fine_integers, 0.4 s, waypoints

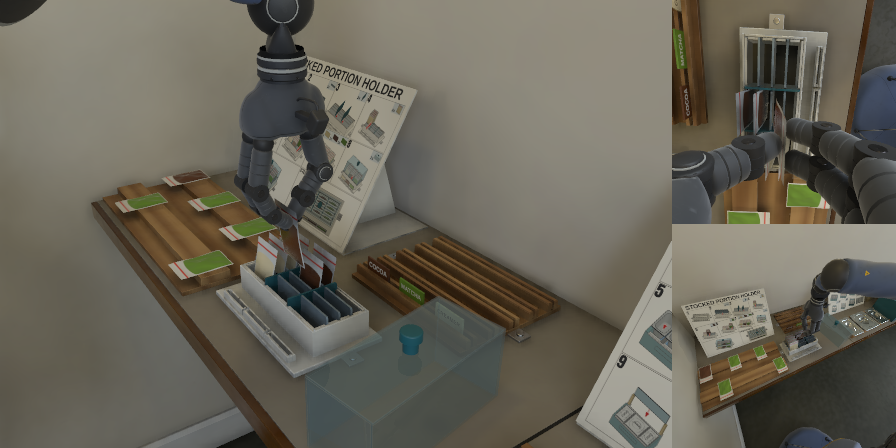R 673 -149 166, 0 3 -100, -100 -5 0, 1, tips 0 -13 175, 15 10 177, -15 10 177. Base. Camera 342 -853 518, 45 78 -44, 86 -50 -1
67264,-14874,16560,-22589,21542,403,66,0,-1330,17506,1517,966,17678,-1517,1005,17660,0,0,0

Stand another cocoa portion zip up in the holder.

67185,-14910,14523,-22626,21589,388,0,0,-951,17354,1517,772,17592,-1517,795,17584,-47,27,-1
